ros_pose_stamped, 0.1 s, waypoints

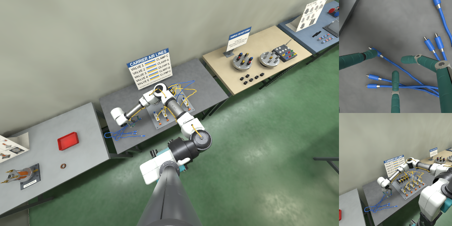R 470 125 63, 2 -15 -99, -14 98 -15, 44, tips 0 -47 200, 17 9 200, -17 10 200. Base. Head -28 69. Camera 27 -29 1141, 32 -17 -93, -46 -89 0
pose: {position: {x: 0.4696, y: 0.1255, z: 0.0633}, orientation: {x: -0.071, y: 0.995, z: -0.076, w: 0.003}}
gripper: {position: 0.0443}
thumb: {thumb_x: 0.0000, thumb_y: -0.0468, thumb_z: 0.2000}
index: {index_x: 0.0168, index_y: 0.0094, index_z: 0.1998}
middle: {middle_x: -0.0169, middle_y: 0.0098, middle_z: 0.1995}
base: {forward: 0.0000, left: 0.0000, turn_left: 0.000}
head: {pan: -0.482, tilt: 1.200}

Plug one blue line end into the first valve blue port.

pose: {position: {x: 0.5105, y: 0.1285, z: 0.0625}, orientation: {x: -0.165, y: 0.982, z: -0.093, w: 0.014}}
gripper: {position: 0.0447}
thumb: {thumb_x: 0.0000, thumb_y: -0.0470, thumb_z: 0.2001}
index: {index_x: 0.0166, index_y: 0.0095, index_z: 0.1998}
middle: {middle_x: -0.0172, middle_y: 0.0100, middle_z: 0.1996}
base: {forward: 0.0001, left: 0.0000, turn_left: 0.000}
head: {pan: -0.478, tilt: 1.200}
